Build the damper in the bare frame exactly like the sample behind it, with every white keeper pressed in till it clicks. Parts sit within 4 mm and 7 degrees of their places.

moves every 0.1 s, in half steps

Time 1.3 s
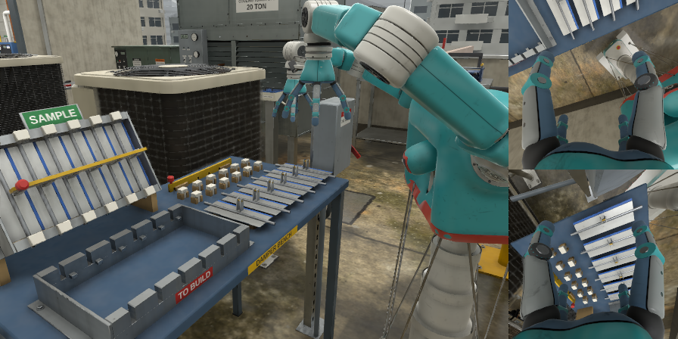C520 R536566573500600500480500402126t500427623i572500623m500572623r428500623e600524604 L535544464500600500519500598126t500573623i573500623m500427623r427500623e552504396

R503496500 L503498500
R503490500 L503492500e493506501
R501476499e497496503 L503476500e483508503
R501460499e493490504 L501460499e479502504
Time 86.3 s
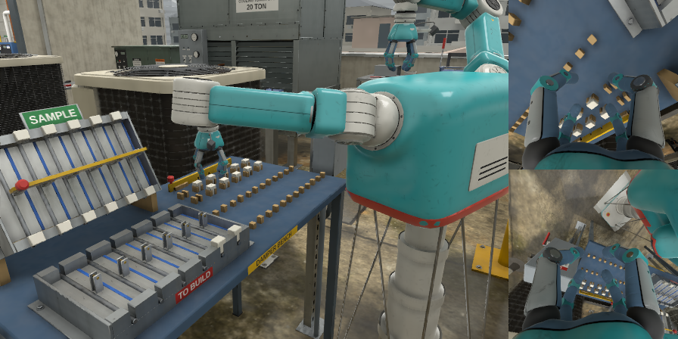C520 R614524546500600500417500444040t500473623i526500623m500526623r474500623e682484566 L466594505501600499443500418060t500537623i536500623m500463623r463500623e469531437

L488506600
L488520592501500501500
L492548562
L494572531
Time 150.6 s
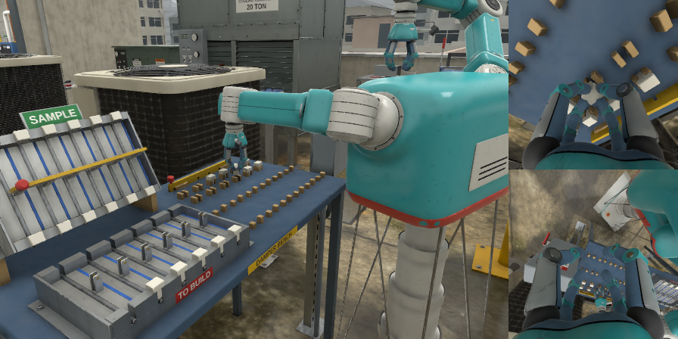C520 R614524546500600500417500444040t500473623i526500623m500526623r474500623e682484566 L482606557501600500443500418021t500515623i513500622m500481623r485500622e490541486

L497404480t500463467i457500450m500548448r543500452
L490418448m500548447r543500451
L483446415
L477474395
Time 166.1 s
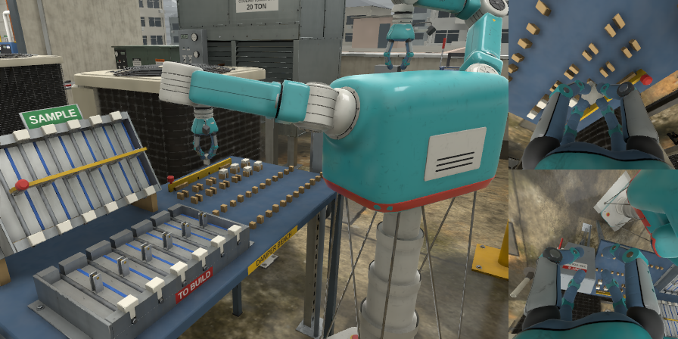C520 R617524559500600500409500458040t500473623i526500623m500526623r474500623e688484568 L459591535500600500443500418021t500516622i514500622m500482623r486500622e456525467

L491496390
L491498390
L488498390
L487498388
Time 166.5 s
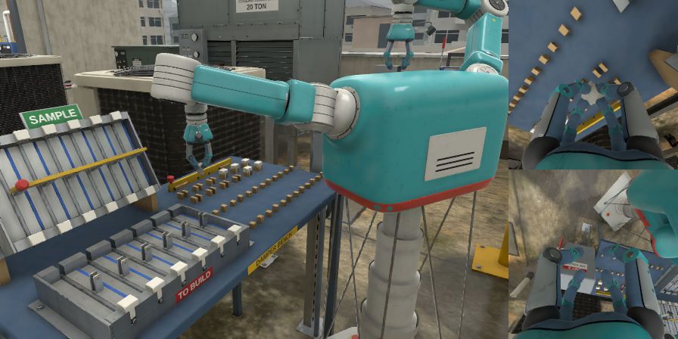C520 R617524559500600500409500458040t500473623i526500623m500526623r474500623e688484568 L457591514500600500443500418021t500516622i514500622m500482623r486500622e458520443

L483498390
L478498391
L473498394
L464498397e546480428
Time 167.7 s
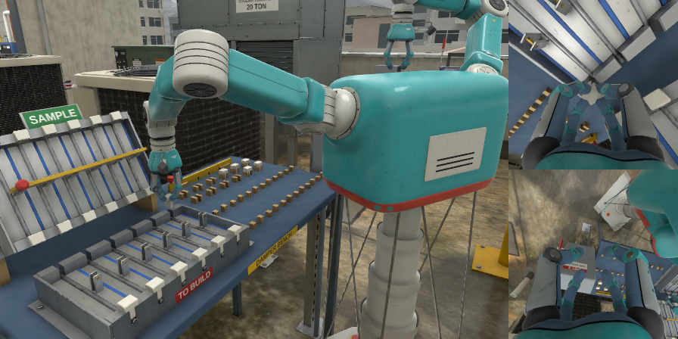C520 R617523559500600500409500458040t500473623i526500623m500526623r474500623e688484568 L442597469500600500443500418021t500516622i514500622m500482623r486500622e475511413

hold
L500498503
hold
L499498501
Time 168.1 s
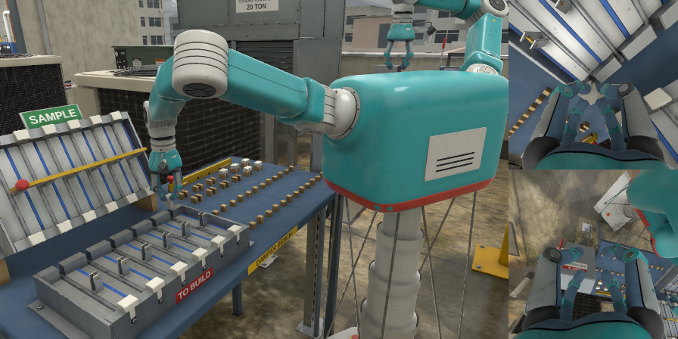C520 R617524559500600500409500458040t500473623i526500623m500526623r474500623e688484568 L441597469500600500443500418021t500516622i514500622m500482623r486500622e475511413

L500498500
hold
hold
L497506497499500499500
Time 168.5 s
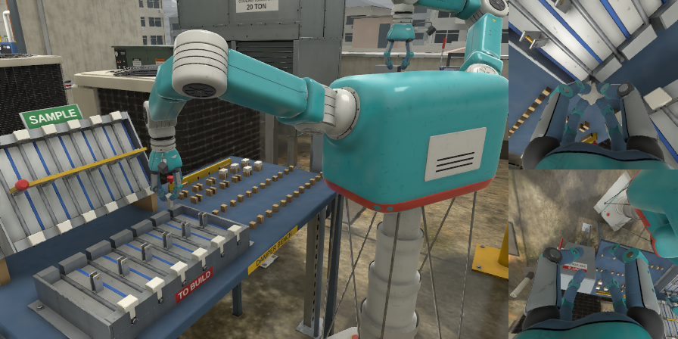C520 R617524559500600500409500458040t500473623i526500623m500526623r474500623e688484568 L441597469500600500443500418021t500516622i514500622m500482623r486500622e475511413

L494516497
L496520499499498499500
L499520499
L500522497500500500500
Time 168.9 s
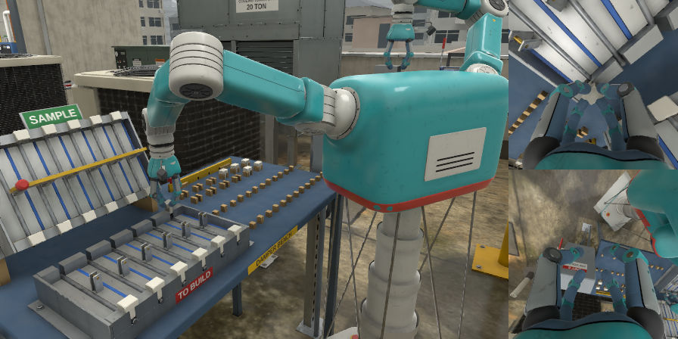C520 R617524559500600500409500458040t500473623i526500623m500526623r474500623e688484568 L441602469501600499444499417021t500516622i514500622m500482623r486500622e473512415

L500524500
L500526500
L501524499
L501526499
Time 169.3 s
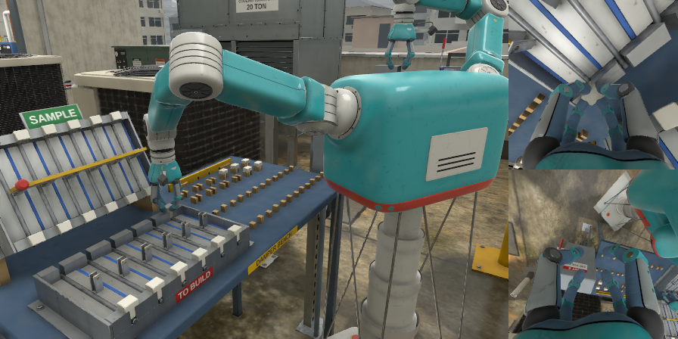C520 R618524559499600500409499458040t500473623i526500623m500526623r474500623e688484568 L441605469500600499443499418020t500516622i513500622m500482622r486500621e472513417

L500520500
L500508500
L500496500
L500494500
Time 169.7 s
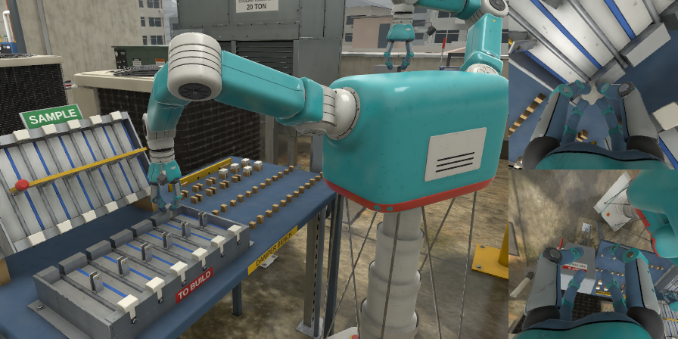C520 R617524559500600500409500458040t500473623i526500623m500526623r474500623e688484568 L441604469501600499443499418020t500516622i514500622m500482622r486500622e472513417

hold
hold
hold
L501496499t500469477i462500464m500542464r538500466
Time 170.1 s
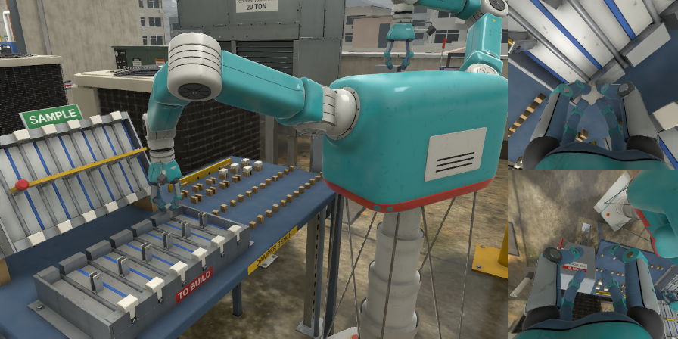C520 R617523559500600500409500458040t500473623i526500623m500526623r474500623e688484568 L441604469501600499443499418021t500516622i514500622m500482622r486500622e472512417

L500498500t500488494i483500491m500518491r516500491
Lt500501500i500500501m500500501r500500501
L501494499t500502500i501500500m500499500r498500500
L501476499t500503499i502500499m500498499r498500499
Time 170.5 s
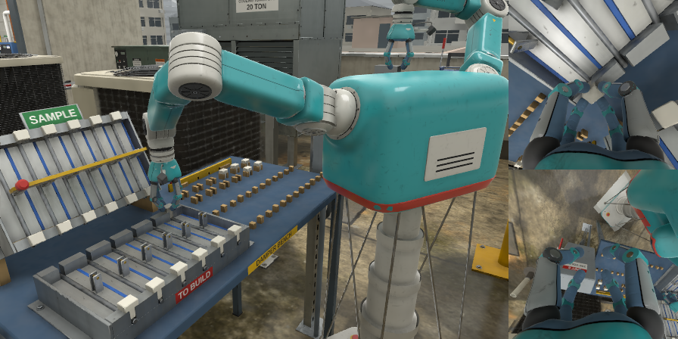C520 R617523559500600500409500458040t500473623i526500623m500526623r474500623e688484568 L441604469501600499443500418026t500519623i516500624m500480624r483500623e472512416

L506456506t500503499i503500499m500497499r497500499
L521452532t500512500i515500500m500489499r487500500
L537462559t500516501i520500501m500484500r482500501
L546478579r484500501
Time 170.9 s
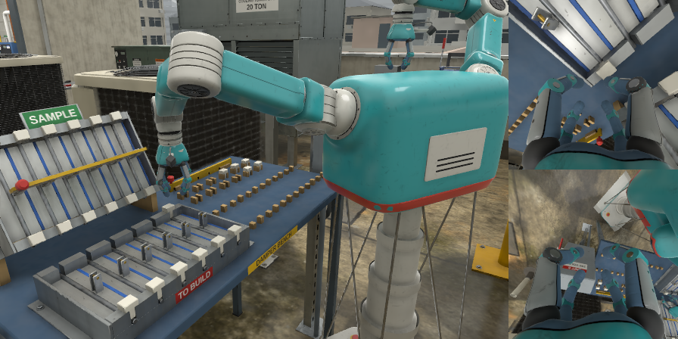C520 R617523559500600500409500458040t500473623i526500623m500526623r474500623e688484568 L446595478501600499443499418050t500532623i530500623m500469623r470500623e473512417

L550492589t500507500
L546498593t500503500
L540498596
L533498597
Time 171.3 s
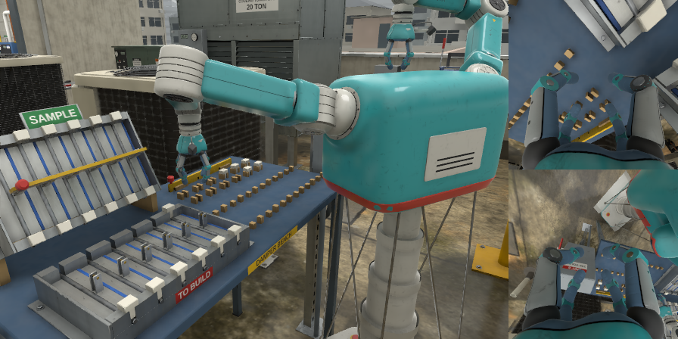C520 R617524559500600500409500458040t500473623i526500623m500526623r474500623e688484568 L455594499501600499443499418060t500536623i536500623m500463623r464500623e464516429

L529498599e465522586
L526498602e471520592
L524496603e478520596
L524498600e486518596
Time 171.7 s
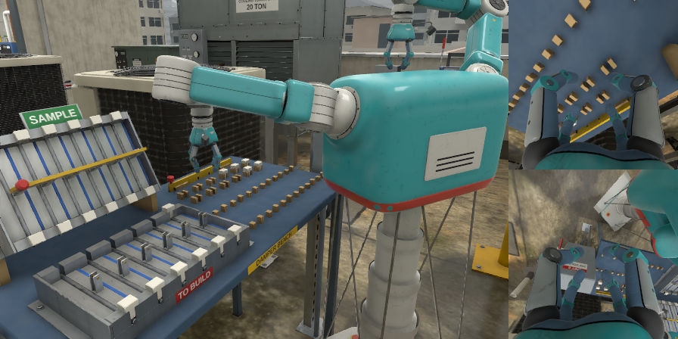C520 R617524559500600500409500458040t500473623i526500623m500526623r474500623e688484568 L460595519501600499443499418060t500536623i536500623m500463623r464500623e457521450

L523498599
L522496600
L522496600503500500500
L523498602
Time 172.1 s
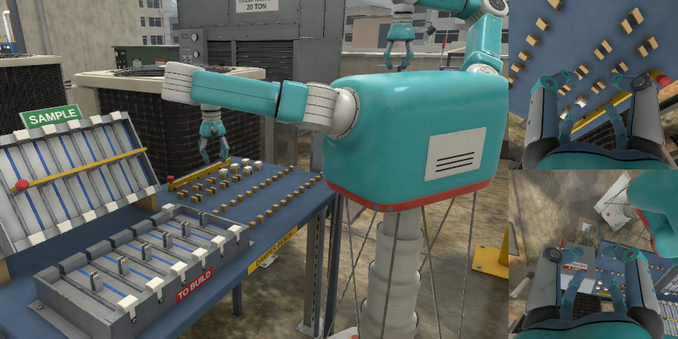C520 R617524559500600500409500458040t500473623i526500623m500526623r474500623e688484568 L465595544501600499443500417060t500536623i536500623m500463623r464500623e457525471

L522500600501502501500
L520506599
L520520590501500501500
L514550559
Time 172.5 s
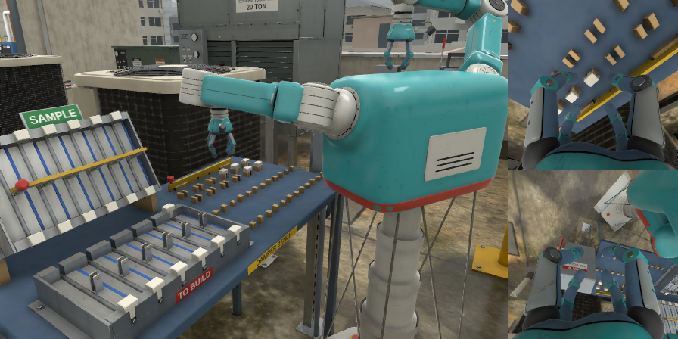C520 R617524559500600500409500458040t500473623i526500623m500526623r474500623e688484568 L469597563500600499443500418060t500536623i536500623m500463623r464500623e463530492

L506572528
L501566507
L500544500
L500520497
